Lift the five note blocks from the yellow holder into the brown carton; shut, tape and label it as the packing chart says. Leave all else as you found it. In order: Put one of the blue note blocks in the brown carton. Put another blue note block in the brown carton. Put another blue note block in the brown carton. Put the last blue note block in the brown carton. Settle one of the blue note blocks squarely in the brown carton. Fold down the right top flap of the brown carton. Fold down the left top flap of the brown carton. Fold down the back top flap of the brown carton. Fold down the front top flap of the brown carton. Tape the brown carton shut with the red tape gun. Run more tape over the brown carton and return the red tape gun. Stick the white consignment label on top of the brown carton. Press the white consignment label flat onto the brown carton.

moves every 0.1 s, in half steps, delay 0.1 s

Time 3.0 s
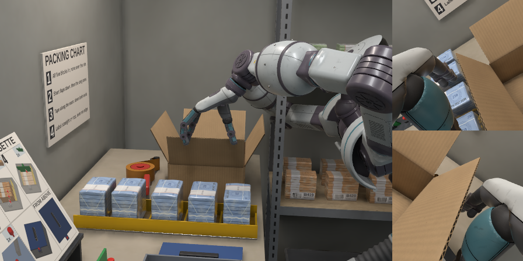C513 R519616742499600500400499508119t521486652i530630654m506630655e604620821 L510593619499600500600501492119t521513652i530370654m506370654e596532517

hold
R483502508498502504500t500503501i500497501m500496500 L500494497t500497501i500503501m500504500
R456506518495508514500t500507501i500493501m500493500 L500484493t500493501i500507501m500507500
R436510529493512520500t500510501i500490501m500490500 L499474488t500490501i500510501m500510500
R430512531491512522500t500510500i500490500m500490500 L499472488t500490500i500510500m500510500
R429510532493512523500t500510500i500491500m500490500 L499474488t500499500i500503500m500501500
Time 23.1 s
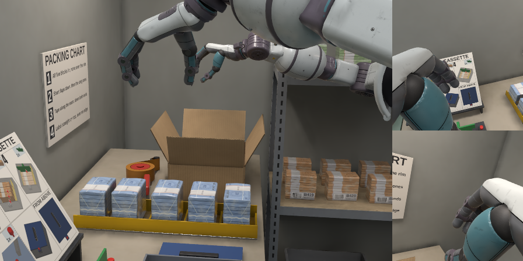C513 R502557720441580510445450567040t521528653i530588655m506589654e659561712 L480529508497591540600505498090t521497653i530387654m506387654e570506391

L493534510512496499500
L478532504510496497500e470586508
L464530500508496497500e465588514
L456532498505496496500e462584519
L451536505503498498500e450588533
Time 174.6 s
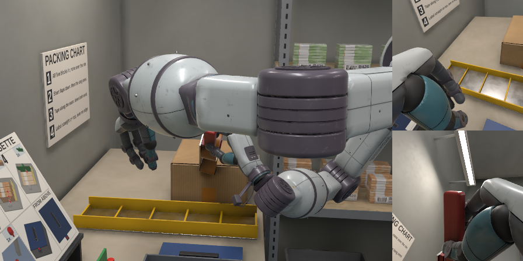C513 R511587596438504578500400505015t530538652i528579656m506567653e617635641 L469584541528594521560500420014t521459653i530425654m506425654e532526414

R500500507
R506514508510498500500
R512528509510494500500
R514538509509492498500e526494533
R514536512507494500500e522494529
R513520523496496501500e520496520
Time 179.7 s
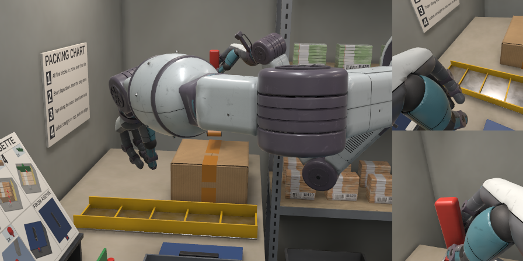C513 R517551694431566528509469595017t521535653i531574655m506571654e606627647 L469584541528594521560500420014t521459653i530425654m506425654e532526414

R515500612490502503500e506478541
R513506606490502503500e508482534
R512518591491500502500e513490523
R510540568491500502500e520504507
R507560545493502500500e530520492
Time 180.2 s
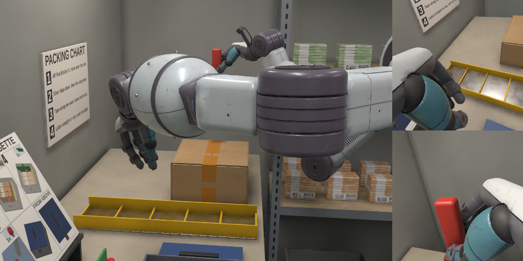C513 R520553720430568521509479597017t521535653i531574655m506571654e608623656 L469584541528594521560500420014t521459653i530425654m506425654e532526414

R504578525494502502500e536532478
R503586513494502502500e540538467
R502570506t507528491i498483493
R500540503i498478492m501493497
R498514501502500499500t498526491i500477492m500496498
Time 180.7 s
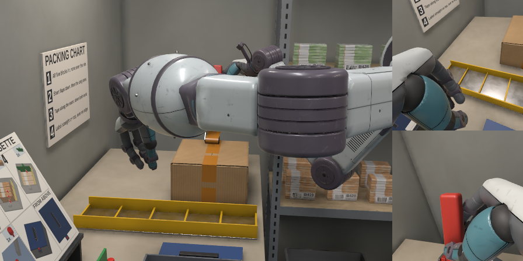C513 R521571727429568517510486598016t529537653i530578656m506568653e616629651 L469584541528594521560500420014t521459653i530425654m506425654e532526414

Rt495526491i501477492m500498499
hold
Re513498513
Rt493526491i500478492e532494531
Re547490548
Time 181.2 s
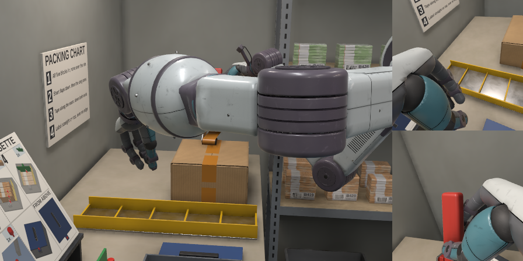C513 R521572728429568516510487599016t530537653i529579656m506567653e617630651 L469585541528594521560500420014t521459653i530425654m506425654e532526414

Rt492526491e553486553
Re553484553
Rt491525492m500498500e543484543
hold
Rt490525491i500477492
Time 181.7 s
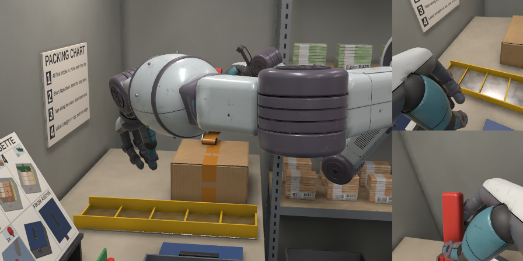C513 R521572728429568517511487599016t530537653i529579656m506568653e627627663 L469584541528594521560500420014t521459653i530425654m506425654e532526414

hold
Rt489525491m501498499
hold
Rt488525491
R504502495
R510502487
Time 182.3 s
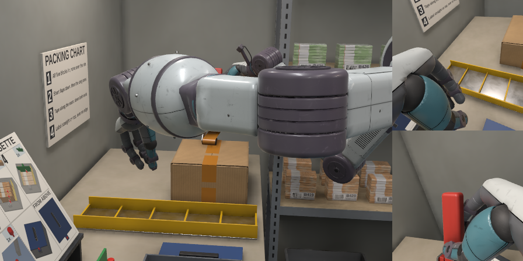C513 R521572727429568516510488599016t529537653i529579656m506568654e628626663 L469585541528594521560500420014t521459653i530425654m506425654e532526414

R514502482t487525491m500498499
R515502481
R511502479t486525491
R508504474
R502506466e510506493
